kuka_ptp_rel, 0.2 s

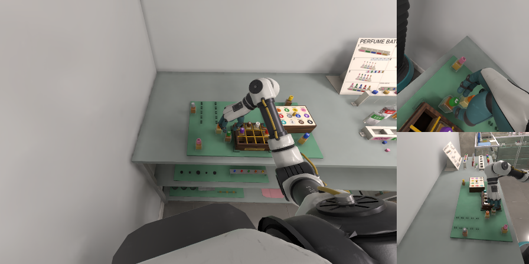R joints 22 28 97 66 -104 -62, 452 -282 101, 0 -1 -100, 18 98 -1, 27, tips 15 26 124, 23 68 126, 6 68 125, -10 40 66, -22 39 59. Torso joints 439. Base. Camera 63 -25 674, 57 -16 -80, -28 -96 0

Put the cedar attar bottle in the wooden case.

PTP_REL {A1 -0.95, A2 0.27, A3 0.84, A4 -0.39, A5 1.70, A6 2.01}
GRIP(27.1)
